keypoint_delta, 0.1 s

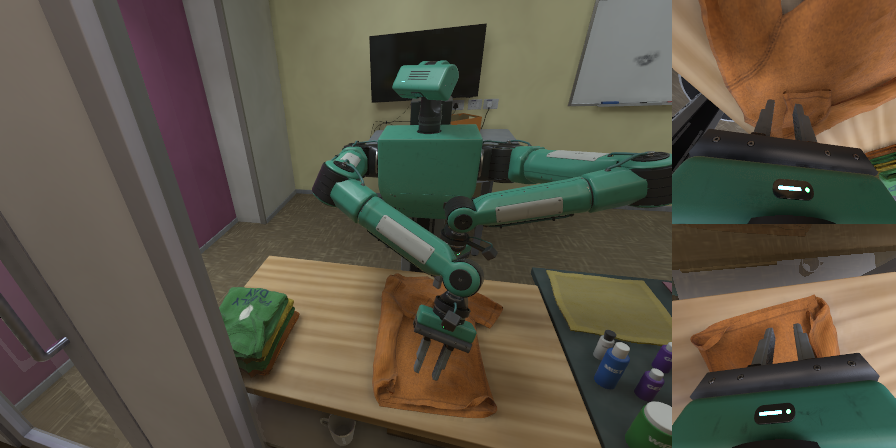R 147 591 432, -37 87 -33, -91 -28 29, 28. L 249 568 682, -12 99 3, -82 -9 -57, 28. Base. Camera 1458, -3 48 88, 100 7 0

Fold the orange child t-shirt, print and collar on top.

R515496498519501493508504494 L520497496494499505509500495 B500500500
